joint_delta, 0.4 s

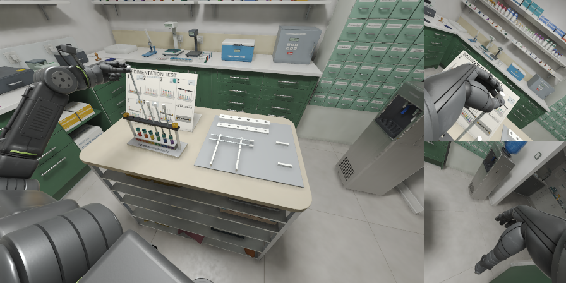R joints 4 124 5 133 83 -64 82, 415 -339 1111, 0 0 -100, 88 -48 0, 81, tips 13 -10 103, 18 89 104, 3 90 105, -11 90 102, -24 88 86. L joints 146 113 -111 98 87 -43 71, 455 596 1222, 84 -50 -19, -51 -86 0, 7, tips 13 -29 104, 20 -49 105, 6 -49 106, -8 -34 49, -17 -32 45. Torso joints 717. Base. Head 31 42. Camera 123 45 1395, 63 39 -67, 52 -85 0

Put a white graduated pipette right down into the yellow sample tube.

Rm500500500 L497507491500504512491493t501490497i499504499m500505498r500501500l500499500 B500500500 E500500
